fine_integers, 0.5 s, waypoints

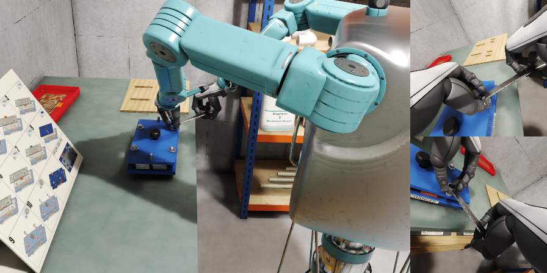R 502 -152 61, 0 -1 -100, 100 -8 0, 0, tips 17 40 106, 19 52 108, 7 44 67. L 553 -50 76, -7 -31 -95, -90 42 -7, 16, tips 15 -31 125, 24 -61 125, 6 -62 125. Base. Camera -35 855 635, 41 -77 -49, -87 -49 5
50164,-15239,6127,23042,21230,-29,0,1737,4013,10560,1916,5170,10786,681,4419,6741,55284,-5049,7648,15373,-24492,3394,1559,1521,-3115,12461,2364,-6140,12535,571,-6208,12482,0,0,0

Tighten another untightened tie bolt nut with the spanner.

50133,-15282,6528,22907,21484,-91,22,1829,4220,10537,2024,5007,10670,679,4419,6753,55120,-5057,7467,15201,-24081,3835,1317,1521,-3214,12461,2370,-6096,12495,607,-6117,12439,17,-11,0
